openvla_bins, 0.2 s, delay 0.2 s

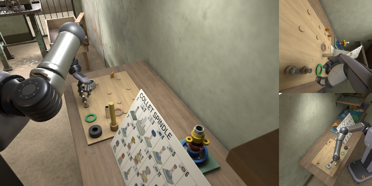R -282 7 1016, -13 96 26, 94 21 -27, 17, tips 13 18 104, 13 60 106, 5 37 62, -8 34 55. Base. Camera 730, -1 -78 -62

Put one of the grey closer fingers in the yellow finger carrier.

128 138 136 128 127 128 56 128 128 128 128 128 128 128 128 128 128 128 128 128 128 128
